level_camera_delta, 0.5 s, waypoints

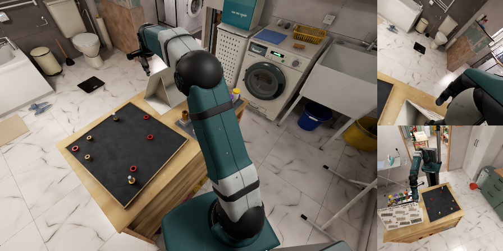R -203 478 710, 0 100 0, -46 0 89, 18, tips 15 24 124, 15 70 126, 6 43 74. Base. Head -18 52. Camera 778, 0 79 62, 100 0 0

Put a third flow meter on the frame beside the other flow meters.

R312527442500471500501t500499500i500500499m500500499 B500500500
